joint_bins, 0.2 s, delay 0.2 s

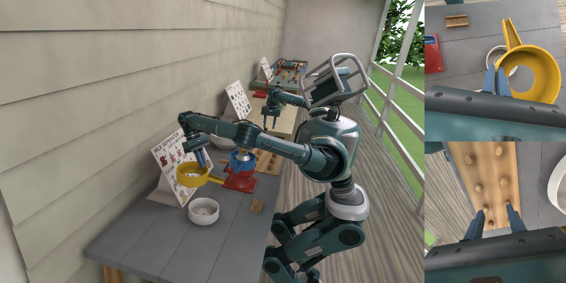R joints 98 88 -80 120 -80 106 -57, 329 -400 921, 0 0 -100, 100 0 0, 44. L joints 111 24 -119 54 119 -115 3, 510 269 938, -46 19 -87, 37 93 0, 5. Torso joints 261. Base. Camera 154 1232 1497, 29 -87 -40, -94 -33 4

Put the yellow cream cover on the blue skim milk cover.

128 128 128 128 128 128 128 101 132 126 129 131 146 130 164 0 127 128 128 128
